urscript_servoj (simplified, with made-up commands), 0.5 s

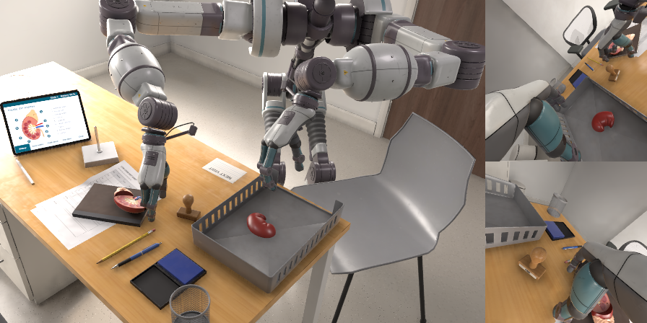R joints -15 100 34 109 58 -46 57, 707 -530 28, 0 -1 -100, 98 -22 0, 53, tips 21 8 154, 22 108 155, 9 54 92. L joints 132 14 -90 94 65 -66 31, 784 -199 191, 19 15 -97, -64 77 0, 94, tips 21 -1 154, 30 -115 155, 6 -116 155. Torso joints 282. Camera 1659 -387 839, -82 8 -57, 6 100 4
right: servoj([-0.2661, 1.7498, 0.5961, 1.9110, 1.0113, -0.8016, 0.9892])
right: rq_move(142)
right: set_thumb([0.021, 0.008, 0.154])
right: set_index([0.022, 0.108, 0.155])
right: set_middle([0.009, 0.054, 0.092])
left: servoj([2.3002, 0.2525, -1.5637, 1.6370, 1.1358, -1.1461, 0.5442])
left: rq_move(54)
left: set_thumb([0.021, -0.001, 0.154])
left: set_index([0.030, -0.115, 0.155])
left: set_middle([0.006, -0.116, 0.155])
set_torso([0.282])

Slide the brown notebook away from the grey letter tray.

right: servoj([-0.2566, 1.7251, 0.5841, 1.8811, 1.0236, -0.7896, 0.9499])
right: set_thumb([0.021, 0.009, 0.154])
right: set_index([0.021, 0.108, 0.155])
left: set_middle([0.006, -0.115, 0.155])
